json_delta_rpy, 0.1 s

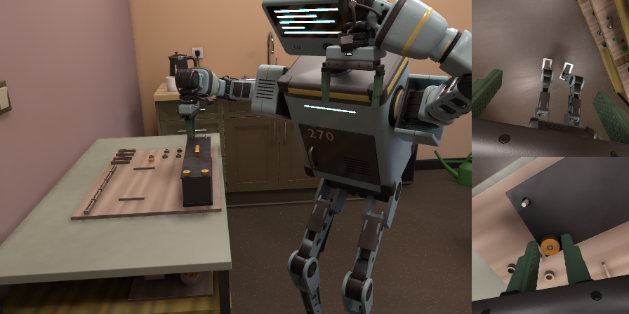R 267 -516 127, 0 0 -100, 88 47 0, 27. L 401 161 354, 0 0 -100, 0 -100 0, 110. Base. Camera 1254 519 546, -72 -60 -34, -63 78 -3

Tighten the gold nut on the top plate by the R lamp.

{}
